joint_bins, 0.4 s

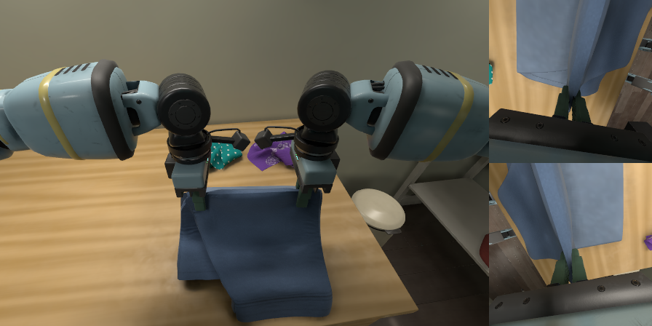R joints 124 30 -92 101 98 -91 -21, 487 -115 925, -7 0 -100, 100 3 -7, 7. L joints 126 26 -95 100 100 -89 -15, 481 88 924, -7 0 -100, -100 -3 7, 8. Torso joints 378. Base. Head 0 43. Camera 208 0 1285, 73 0 -68, 0 -100 0

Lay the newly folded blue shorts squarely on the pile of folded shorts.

118 114 127 87 137 120 102 10 117 115 127 88 138 119 101 9 128 128 128 128 128 128
